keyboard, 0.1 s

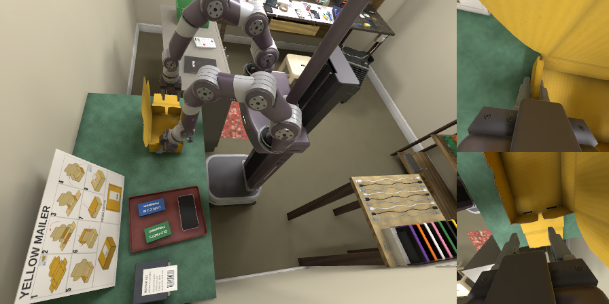R -119 813 748, -1 100 0, -99 -1 -10, 61. L -146 917 502, -55 83 -6, -13 -1 99, 14. Base. Camera 946, 18 85 49, 98 -21 0

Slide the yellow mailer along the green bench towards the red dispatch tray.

R> d1 s1 L> s1 x2
